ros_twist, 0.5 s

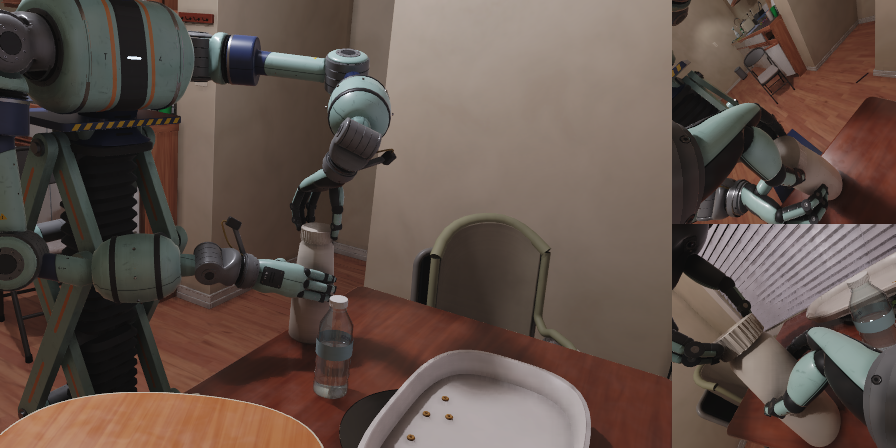R 457 151 870, 1 94 -35, 100 -1 1, 72, tips 16 3 125, 21 90 126, 4 91 125, -13 91 121. L 457 165 969, 0 -1 -100, 94 -35 1, 55, tips 23 -12 124, 20 -81 125, 3 -82 126, -12 -77 122. Camera 1022 -782 1306, -47 84 -28, 86 51 9

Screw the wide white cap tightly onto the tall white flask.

right_twist: {linear: {x: 0.000, y: 0.000, z: 0.000}, angular: {x: 0.00, y: 0.00, z: 0.00}}
right_gripper: {position: 0.058}
right_thumb: {thumb_x: -0.002, thumb_y: 0.000, thumb_z: 0.002}
right_index: {index_x: 0.000, index_y: 0.000, index_z: 0.000}
right_middle: {middle_x: 0.002, middle_y: 0.003, middle_z: 0.002}
right_ring: {ring_x: 0.002, ring_y: -0.002, ring_z: -0.001}
left_twist: {linear: {x: 0.001, y: -0.001, z: -0.001}, angular: {x: 0.00, y: -0.02, z: -0.20}}
left_gripper: {position: 0.038}
left_thumb: {thumb_x: -0.007, thumb_y: 0.016, thumb_z: 0.004}
left_index: {index_x: 0.000, index_y: -0.009, index_z: 0.002}
left_middle: {middle_x: 0.001, middle_y: -0.002, middle_z: 0.000}
left_ring: {ring_x: 0.000, ring_y: 0.000, ring_z: 0.000}
